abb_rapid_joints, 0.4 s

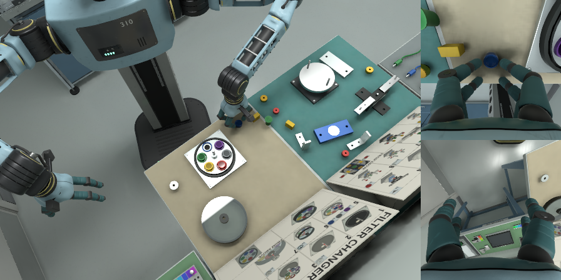R joints 109 41 -97 83 -76 97 132, 528 -214 234, 0 0 -100, 0 100 0, 112, tips 19 -66 131, 19 66 131, -19 66 131, -19 -66 131. L joints 91 79 -112 134 -105 75 -13, 332 271 23, 0 0 -100, 34 -94 0, 28, tips 19 22 131, 19 -23 131, -19 -23 131, -19 23 131. Torso joints 704. Base. Camera 827 139 995, -41 3 -91, 28 96 -10
T_ROB_R: MoveAbsJ [109.0,41.3,-96.9,83.4,-76.5,97.3,132.1], vmax, fine, tool0;
T_ROB_R: g_MoveTo 111.7;
T_ROB_R: Set_thumb [18.6,-65.9,131.2];
T_ROB_R: Set_index [18.6,65.7,131.2];
T_ROB_R: Set_middle [-18.6,65.7,131.2];
T_ROB_R: Set_ring [-18.6,-65.7,131.2];
T_ROB_L: MoveAbsJ [90.9,79.3,-112.1,134.2,-104.9,74.7,-13.0], vmax, fine, tool0;
T_ROB_L: g_MoveTo 28.1;
T_ROB_L: Set_thumb [18.7,21.8,130.9];
T_ROB_L: Set_index [18.6,-22.5,131.2];
T_ROB_L: Set_middle [-18.6,-22.7,130.8];
T_ROB_L: Set_ring [-18.6,22.8,130.8];
Set_torso [704.3];
Set_base [0.0,0.0,0.0];

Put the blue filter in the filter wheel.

T_ROB_L: MoveAbsJ [90.0,78.9,-112.5,133.7,-106.0,73.6,-12.8], vmax, fine, tool0;
T_ROB_L: g_MoveTo 22.3;
T_ROB_L: Set_thumb [18.7,20.0,131.5];
T_ROB_L: Set_index [18.6,-19.4,131.2];
T_ROB_L: Set_middle [-18.6,-16.3,130.8];
T_ROB_L: Set_ring [-18.6,16.4,130.8];
Set_base [0.0,0.1,0.0];
